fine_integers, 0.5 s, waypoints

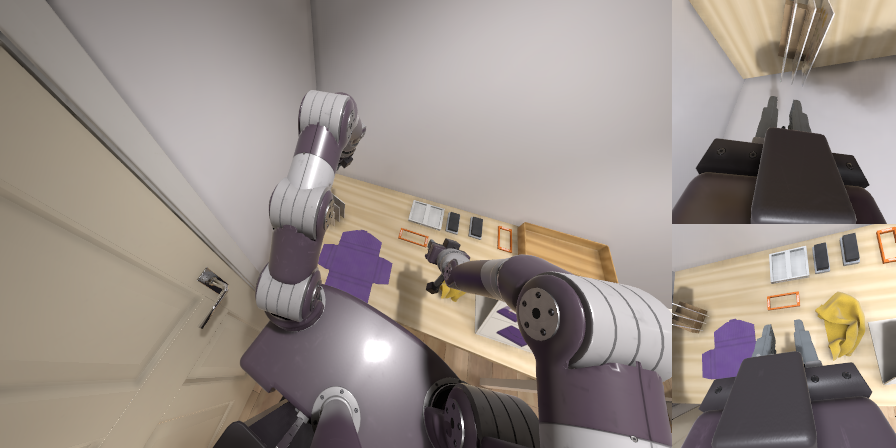R 446 -41 1035, 66 24 -71, 28 -96 -6, 30. L 526 409 1059, 7 37 -93, -98 20 0, 20. Base. Camera -2 36 1677, 45 30 -84, 56 -83 0
44586,-4126,103516,-27366,-3557,-11097,2958,52555,40902,105896,-17893,21861,3502,2015,0,0,0

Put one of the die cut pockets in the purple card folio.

44822,-3628,103455,-27392,-3580,-11083,2958,52744,41437,105544,-17935,21896,3486,2015,0,0,0
